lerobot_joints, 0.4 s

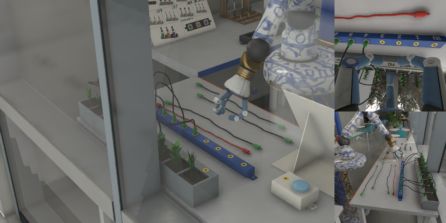R joints -41 36 -22 111 -32 11 -4, 586 141 136, 51 -11 -85, 46 87 16, 36, tips 0 -26 133, 23 13 133, -23 13 133. Torso joints 576. Base. Camera 1644 1354 1013, -50 -73 -47, -81 59 -5
{"j1.pos": -40.7, "j2.pos": 36.0, "j3.pos": -22.1, "j4.pos": 111.2, "j5.pos": -31.8, "j6.pos": 11.1, "j7.pos": -3.9, "grip.pos": 25, "thumb_x.pos": 0.0, "thumb_y.pos": -25.8, "thumb_z.pos": 132.8, "index_x.pos": 22.6, "index_y.pos": 12.7, "index_z.pos": 132.6, "middle_x.pos": -22.8, "middle_y.pos": 12.9, "middle_z.pos": 132.8, "t1.pos": 576.3, "forward.pos": 0.0, "left.pos": 0.0, "turn_left.pos": 0.0}

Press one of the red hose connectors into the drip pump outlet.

{"j1.pos": -16.7, "j2.pos": 38.4, "j3.pos": 7.9, "j4.pos": 101.3, "j5.pos": -34.1, "j6.pos": 30.6, "j7.pos": -46.0, "grip.pos": 26, "thumb_x.pos": 0.0, "thumb_y.pos": -26.1, "thumb_z.pos": 132.7, "index_x.pos": 22.6, "index_y.pos": 12.6, "index_z.pos": 132.7, "middle_x.pos": -23.3, "middle_y.pos": 13.3, "middle_z.pos": 132.9, "t1.pos": 576.3, "forward.pos": -0.2, "left.pos": 0.0, "turn_left.pos": 0.0}
